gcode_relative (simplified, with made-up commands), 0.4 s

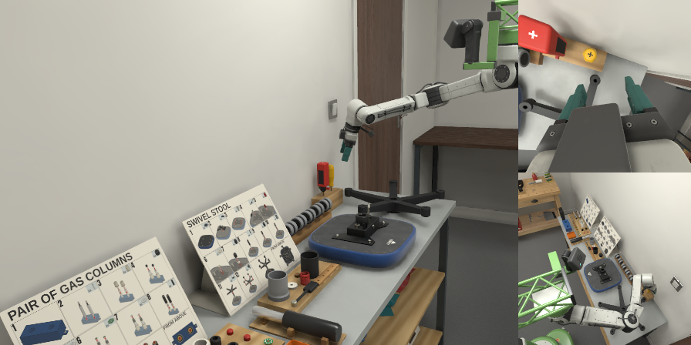R 991 3 241, 33 -8 -94, 45 -86 23, 72. Base. Camera 156 1951 729, 54 -80 -25, -84 -54 -6

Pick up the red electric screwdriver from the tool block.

G91 G1 X7.2 Y67.8 Z17.9 A8.0 B-5.4 C-13.6 S72.4
